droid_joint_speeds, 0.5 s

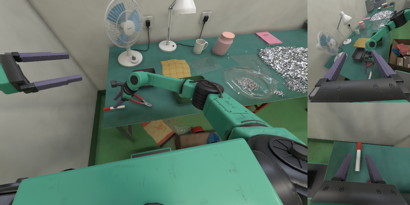R joints 62 15 -83 66 -81 47 -54, 449 158 819, 0 68 -73, 100 0 0, 43. L joints -10 58 36 118 -64 72 -57, 406 198 1121, 51 -78 -37, -86 -45 -25, 80. Torso joints 720. Camera 119 -9 1335, 49 -8 -87, -17 -99 0

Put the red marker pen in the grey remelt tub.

[-0.15, -0.25, -0.01, -0.37, 0.03, -0.10, -0.23, 0.46, 0.00, 0.00, 0.00, 0.00, 0.00, 0.00, 0.00, 0.00, 0.000]
